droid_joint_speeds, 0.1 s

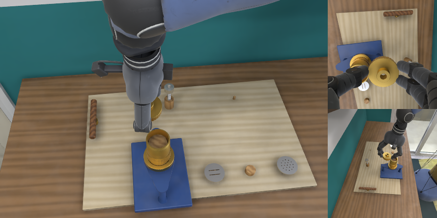R joints 136 16 -128 104 -61 26 -156, 792 -55 1025, 17 -7 -98, 84 -52 19, 51, tips 0 -37 176, 15 36 178, -15 37 178. Torso joints 546. Camera 424 88 1551, 53 -26 -81, -46 -89 -1

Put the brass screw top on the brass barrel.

[0.00, 0.08, 0.06, 0.10, -0.05, 0.32, -0.08, 0.76, 0.000, 0.000, 0.000, 0.000, 0.000, 0.000, 0.000, 0.000, 0.000, 0.001]
